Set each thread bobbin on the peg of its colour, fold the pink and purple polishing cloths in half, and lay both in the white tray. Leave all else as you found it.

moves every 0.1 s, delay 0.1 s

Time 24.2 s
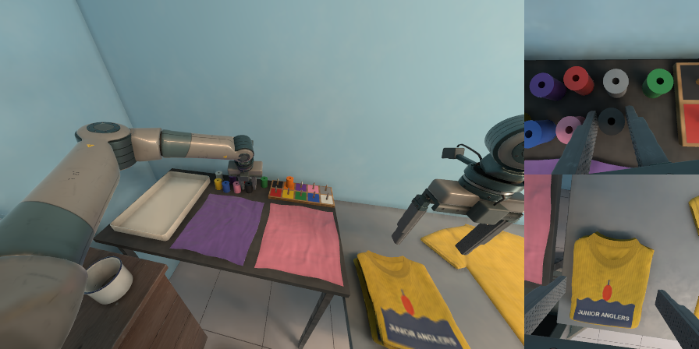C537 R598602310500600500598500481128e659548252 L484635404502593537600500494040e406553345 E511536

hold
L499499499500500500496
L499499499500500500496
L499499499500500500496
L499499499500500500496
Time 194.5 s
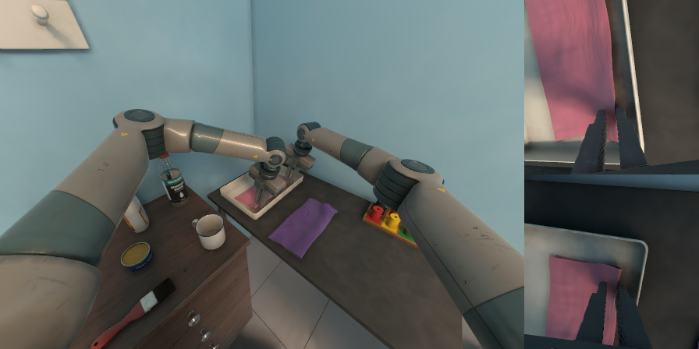C537 R530633413482597516571524434014e579567324 L496633376483597516571524434014e427547349 E511536

R506470493 L506471493
R509467489500500500503 L509467489499500500503
R515467480499500499500 L515467481499500499500
R520469472498500498505 L521468474498500498504
R525476466497500497500 L525476468498500498500
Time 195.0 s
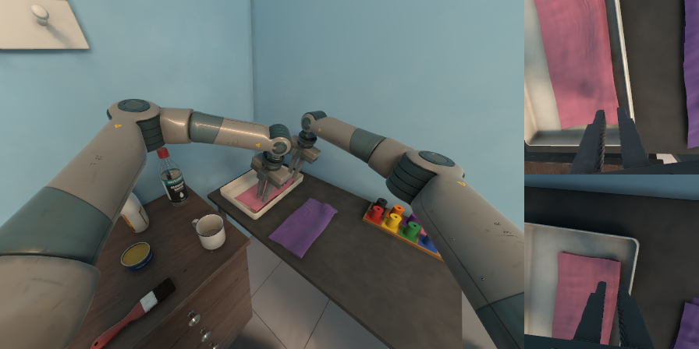C537 R533622409483597516571524434022e584562323 L499622373484597516571523434021e428542348 E511536

R527486462497500497504 L527485464497500498505
R528493460497499497500 L529493462497500497500
R528498458497500498505 L529497461497500497505e522498501
R528499457497500498500 L530499459497500497500e524499501
R529499456497500498505 L531499458497500497505e526498500
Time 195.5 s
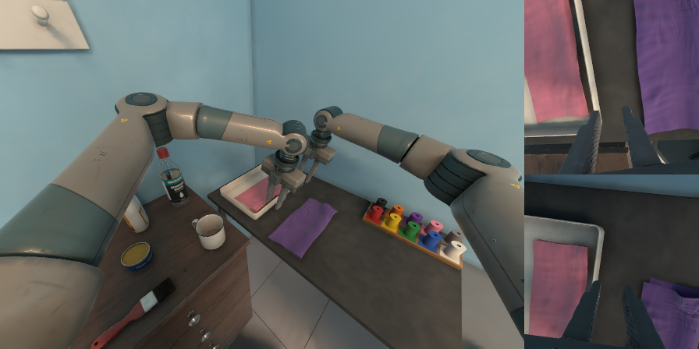C537 R543617395486598513572519433031e600558318 L510618359487598512572518433031e434538348 E511536

R530499456496500497500 L531499457497500497500
R529499456496500497500 L530500457497500497500
R528501458497500497500 L530501459497500497500
R528503460497500497500 L528503461
R526508463 L527508464498500498500
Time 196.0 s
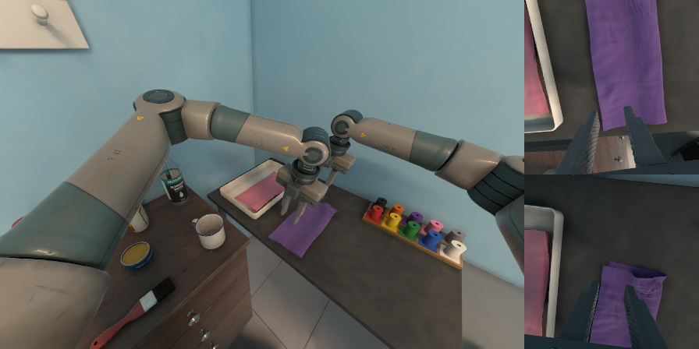C537 R554617379490599510573514433036e616557309 L522617343490599509573513433036e444537348 E511536

R524513466497500498503 L524513467498500498503
R521517471 L521516472498500498500
R517517476498499498500 L517517477498500498500
R513515481 L513515481
R509511486499500499500e509504493 L509512486
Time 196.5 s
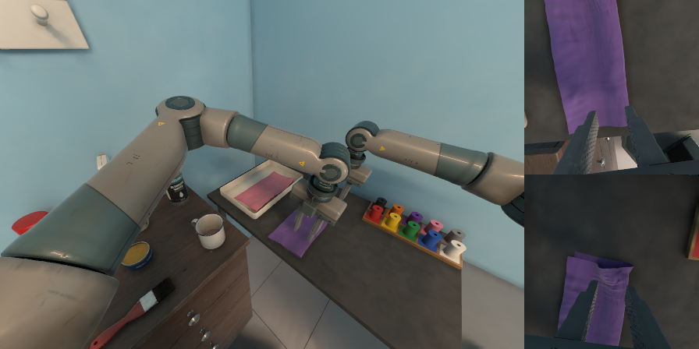C537 R563623367492599507573510433039e626560302 L531623332493600506573510432039e454540348 E511536

R506507491e504502496 L505507491500500499500
R502503495e501499499
Re499501501
hold
hold
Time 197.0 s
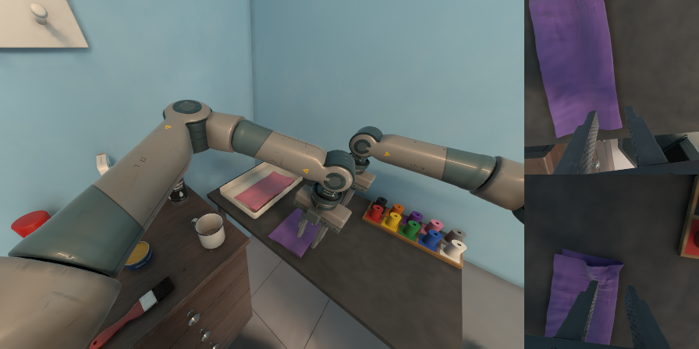C537 R565625364493600506573509432039e629560299 L533625329493600506573509432039e457542348 E511536

hold
hold
R499499499
R498499499
R497499500 L498500500
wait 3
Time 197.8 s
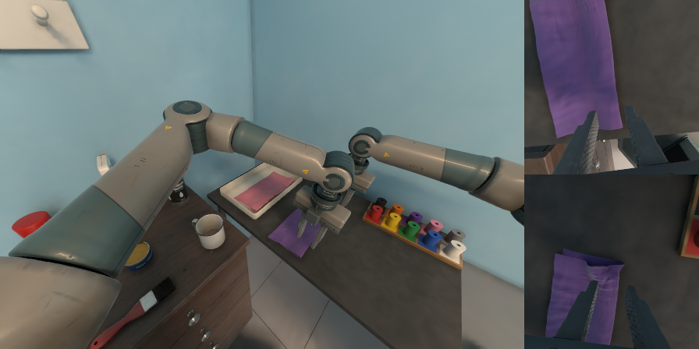C537 R565626364493600506573509432039e629561299 L533626329493600506573509432039e457543348 E511536

hold
R499503498 L499503498
R500507498 L500507498
R500513497 L500513497
R501518496 L501517497
R501521495 L502520497
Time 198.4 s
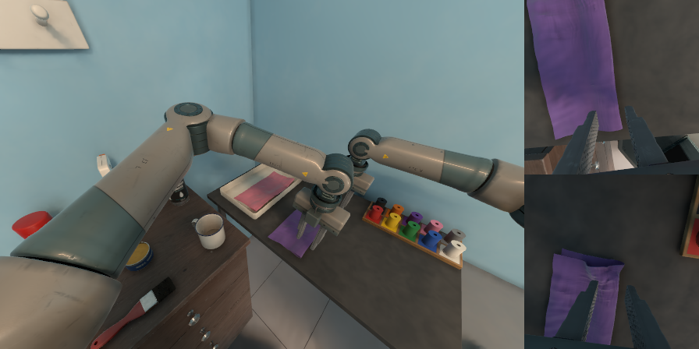C537 R565627364493600506573509432039e629562299 L533628329493600506573509432039e457544348 E511536

R501521496 L502521497
R501518496 L502519497
R501515497 L501516497
R500510497
L500505498
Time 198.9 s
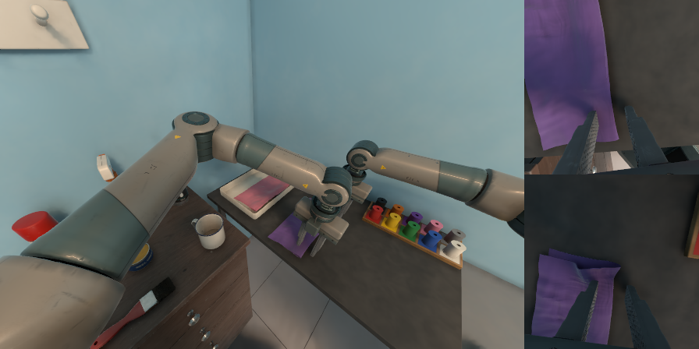C537 R566635363493600506573509432039e630566298 L534635328493600506573509432039e459549348 E511536

hold
hold
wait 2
L499500499
R499500500 L498501499
R499501500 L498502499
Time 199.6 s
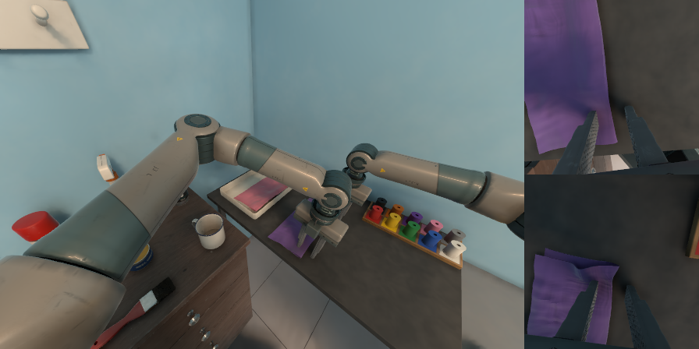C537 R566637363493600506573509432039e630567298 L534637328493600506573509432039e460550348 E511536

R499502500 L498503499
R498503499 L499503500
R498503499 L499503500
R498503499
L499502500500500500500
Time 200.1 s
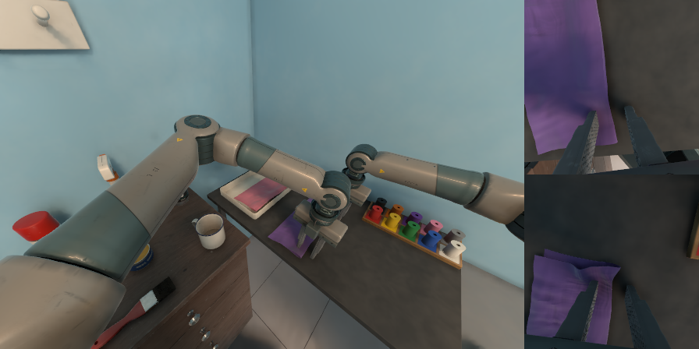C537 R566638363493600506573509432039e630567298 L534638328494600506573509432039e460551349 E511536

hold
R499502499
hold
R498501499
R497501500 L497502501
R495501502500500500461 L495501503500500500461
R493501504 L493501505
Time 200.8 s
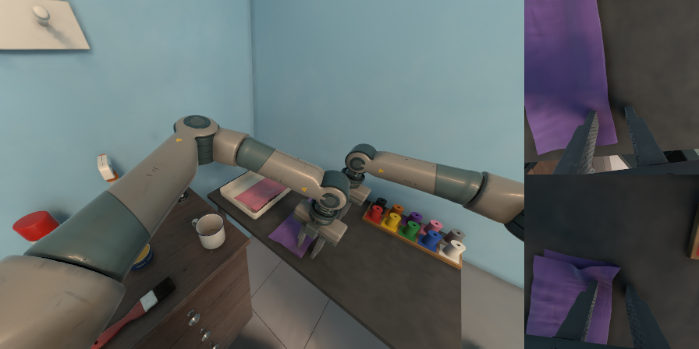C537 R566638363494600506573509432040e630567299 L534638328494600505573508432037e459551349 E511536

R491500506 L491500507
R491502506 L489501508
R491502506 L490503507
R493501505 L491502506
hold
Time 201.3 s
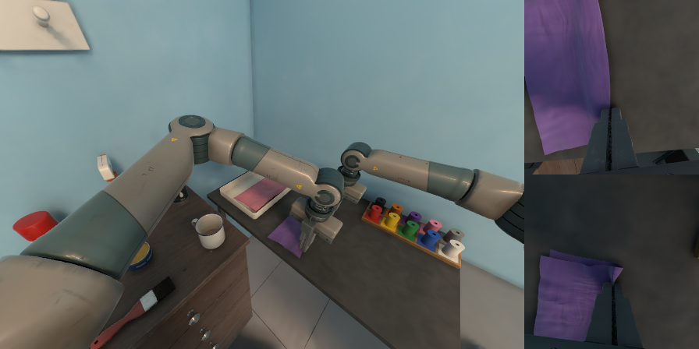C537 R563637366494600505573508432002e627567301 L532637331495600505573508432003e456551350 E511536

hold
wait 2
R498498501 L496500501
R497496501 L496497502501499501500
R497492502501500501500 L495493502501499502500
R497487502 L495489502
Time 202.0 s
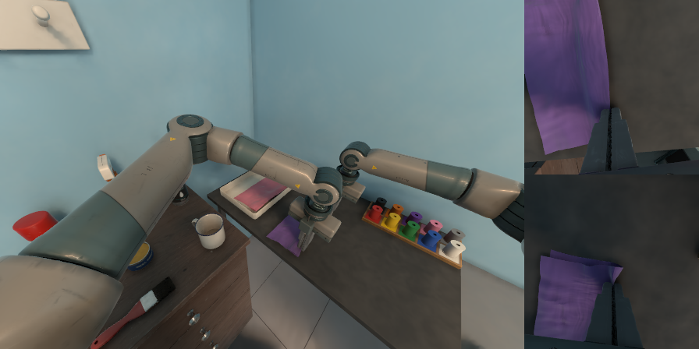C537 R563637366493600506573509432002e627567302 L531637331495600506573508432002e455550350 E511536

R497483502 L495485502501500502500
R496480502501500501500 L495482503501500502500
R494477503 L494477504
R493475504501500501500 L493475505502500502500
R492473506502500501500 L492473506
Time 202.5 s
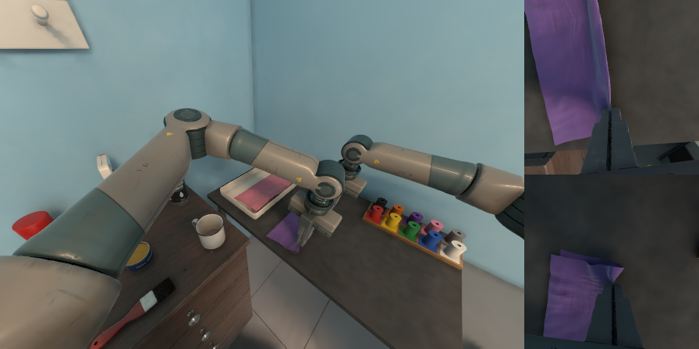C537 R562631367492599507573510432002e627564301 L529631332492599507573511433002e455546349 E511536

R491473507502500501500 L490473507502500502500
R490472508502500501500 L489472509
R488473509502500502500 L489473509501500502500
R488473510 L488473510502500502500
R487474511502500502500 L488474511
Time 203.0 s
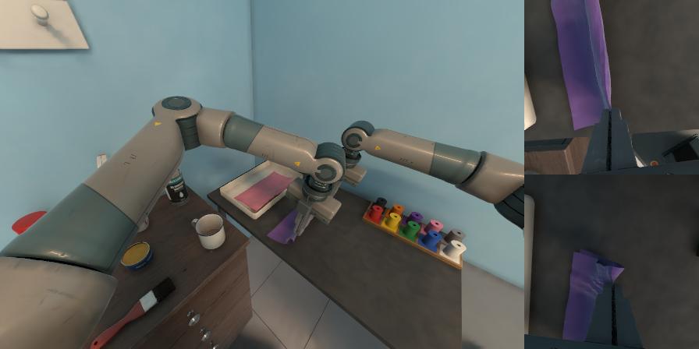C537 R558621370490599509573513433002e624559303 L526621335490599509573513433002e451540348 E511536

R487475512 L487475511502500502500
R486475512502500502500 L487475512502500502500
R486476513503500502500 L486477512503500503500e492483496
R486476513504500503500 L486477513503500503500
R486477514504500503500 L485477514504500504500
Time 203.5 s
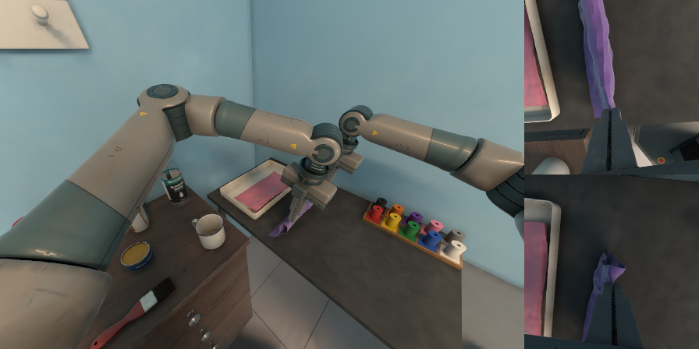C537 R554611375488599511572516433002e620555306 L522612340487599511572517433002e448533347 E511536

R486478515505500504500 L485478515504500504500
R485479516505500504500 L485478516505500504500
R485480516505500504500 L485480517505500504500
R485481516504500503500 L486481516504500503500
R486482515504500503500 L487483515504500503500
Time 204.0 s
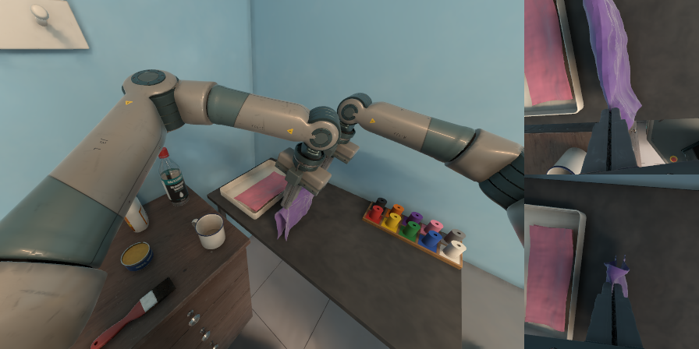C537 R548603381483597517571523434002e617552308 L516603346483597517571524434002e444527345 E511536

R488485513504500503500 L488486513503500503500
R490488511 L490488511503500502500
R492491509503500502500 L492490509503500502500
R494493507 L493492506
R496495504
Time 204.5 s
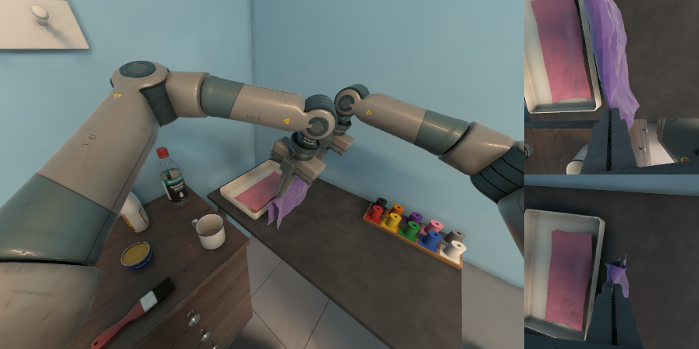C537 R544598386480596521571529435002e613550310 L512598352479596521571529435002e442524344 E511536

L497497501
hold
R499498499
L500499499
hold
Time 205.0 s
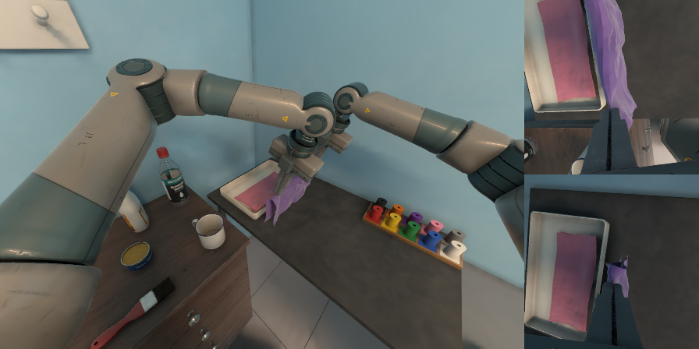C537 R543597387479595522570530436002e613550311 L511597353479595522570530436002e441523343 E511536

hold
hold
hold
L500499499
hold
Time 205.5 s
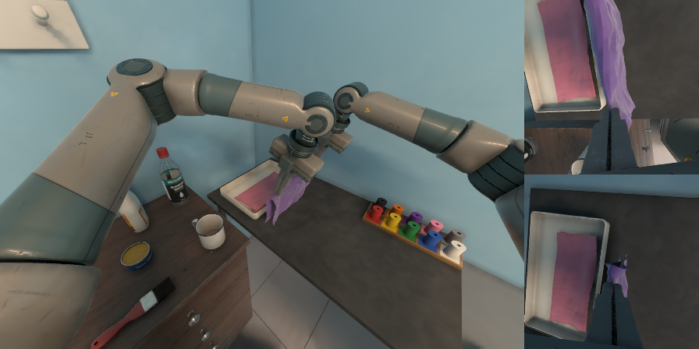C537 R543597387479595522570530436002e613550311 L511597353479595522570530436002e441523343 E511536

hold
hold
hold
hold
hold
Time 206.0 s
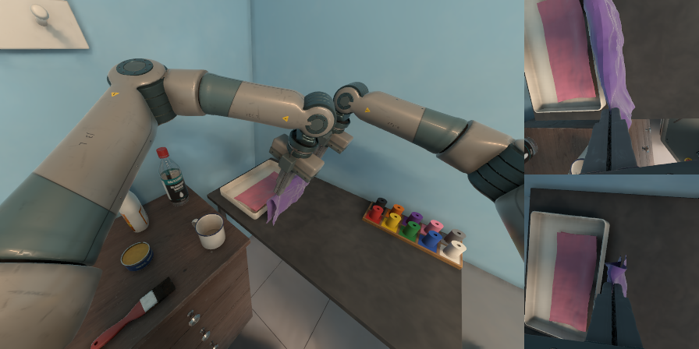C537 R543597387479595522570530436002e613550311 L511597353479595522570530436002e441523343 E511536

hold
hold
hold
hold
hold
hold
